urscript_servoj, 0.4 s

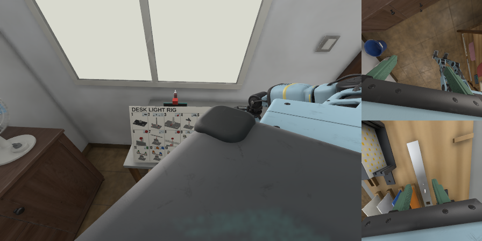R joints 85 112 -112 92 -85 55 -59, 135 -694 885, 0 0 -100, 60 -80 0, 47. L joints 6 116 12 105 117 -91 18, 347 478 1215, 0 0 -100, 0 -100 0, 110. Torso joints 511. Base. Head -49 43. Camera 76 -62 1441, 48 -55 -68, -75 -66 0
servoj([1.4826, 1.9556, -1.9465, 1.6129, -1.4864, 0.9615, -1.0319]) # right
rq_move(147) # right
servoj([0.1133, 2.0230, 0.2056, 1.8246, 2.0437, -1.5931, 0.3191]) # left
rq_move(0) # left
set_torso([0.511])
set_base([0.000, 0.000, 0.0000])
set_head([-0.8505, 0.7514])

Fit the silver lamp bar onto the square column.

servoj([1.4755, 1.9303, -1.9866, 1.5912, -1.4796, 0.9171, -1.0425]) # right
set_head([-0.8494, 0.7512])
